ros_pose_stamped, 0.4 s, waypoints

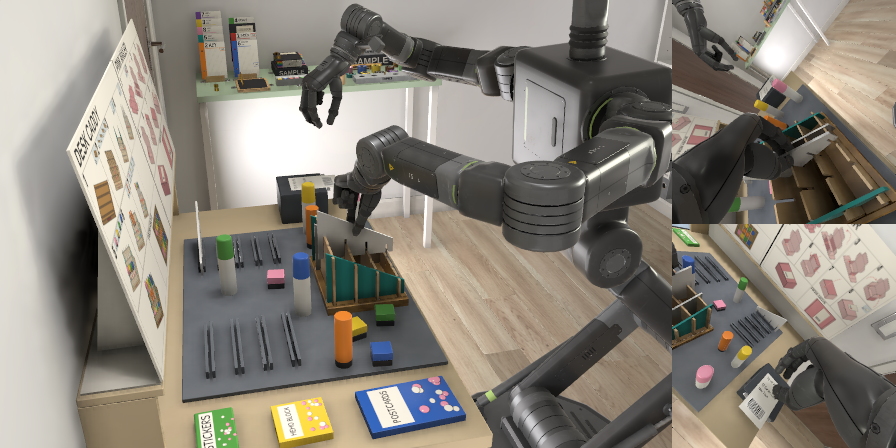R 453 -301 239, 0 0 -100, 97 26 0, 15, tips 15 32 124, 24 62 125, 6 62 125, -10 41 66, -22 39 60. L 452 19 130, 21 -8 -97, 5 100 -7, 0, tips 15 -40 125, 24 -55 125, 6 -54 126, -10 -43 55, -22 -41 50. Base. Camera 693 1106 676, -17 -88 -44, -98 19 -2
right_pose: {position: {x: 0.4530, y: -0.3012, z: 0.2393}, orientation: {x: -0.608, y: -0.794, z: -0.001, w: 0.002}}
right_gripper: {position: 0.0147}
right_thumb: {thumb_x: 0.0149, thumb_y: 0.0322, thumb_z: 0.1244}
right_index: {index_x: 0.0241, index_y: 0.0617, index_z: 0.1254}
right_middle: {middle_x: 0.0057, middle_y: 0.0621, middle_z: 0.1252}
right_ring: {ring_x: -0.0099, ring_y: 0.0406, ring_z: 0.0662}
right_little: {little_x: -0.0216, little_y: 0.0387, little_z: 0.0601}
left_pose: {position: {x: 0.4520, y: 0.0189, z: 0.1299}, orientation: {x: 0.023, y: 0.993, z: -0.037, w: 0.107}}
left_gripper: {position: 0.0000}
left_thumb: {thumb_x: 0.0151, thumb_y: -0.0402, thumb_z: 0.1245}
left_index: {index_x: 0.0237, index_y: -0.0545, index_z: 0.1253}
left_middle: {middle_x: 0.0064, middle_y: -0.0537, middle_z: 0.1257}
left_ring: {ring_x: -0.0103, ring_y: -0.0427, ring_z: 0.0554}
left_little: {little_x: -0.0221, little_y: -0.0414, little_z: 0.0505}
base: {forward: 0.0000, left: 0.0000, turn_left: 0.000}

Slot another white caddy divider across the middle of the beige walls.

right_pose: {position: {x: 0.4533, y: -0.3018, z: 0.2389}, orientation: {x: -0.607, y: -0.795, z: -0.003, w: 0.001}}
right_gripper: {position: 0.0148}
right_thumb: {thumb_x: 0.0149, thumb_y: 0.0320, thumb_z: 0.1244}
right_ring: {ring_x: -0.0100, ring_y: 0.0406, ring_z: 0.0655}
right_little: {little_x: -0.0214, little_y: 0.0386, little_z: 0.0600}
left_pose: {position: {x: 0.4520, y: 0.0189, z: 0.1239}, orientation: {x: 0.023, y: 0.993, z: -0.037, w: 0.107}}
left_thumb: {thumb_x: 0.0172, thumb_y: -0.0582, thumb_z: 0.1177}
left_index: {index_x: 0.0217, index_y: -0.0473, index_z: 0.1222}
left_middle: {middle_x: 0.0055, middle_y: -0.0439, middle_z: 0.1209}
left_ring: {ring_x: -0.0106, ring_y: -0.0421, ring_z: 0.0557}
left_little: {little_x: -0.0217, little_y: -0.0414, little_z: 0.0504}
base: {forward: 0.0000, left: -0.0005, turn_left: 0.000}
